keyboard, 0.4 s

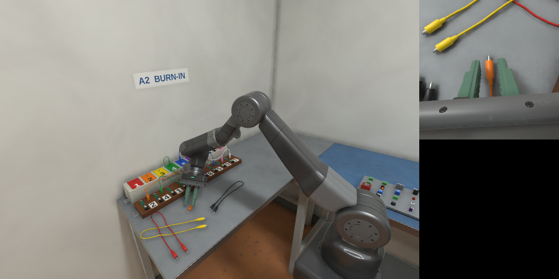R -125 572 658, -21 77 -61, -94 0 33, 22. Base. Camera 1406, -3 39 92, 100 7 0

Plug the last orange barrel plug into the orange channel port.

> f18
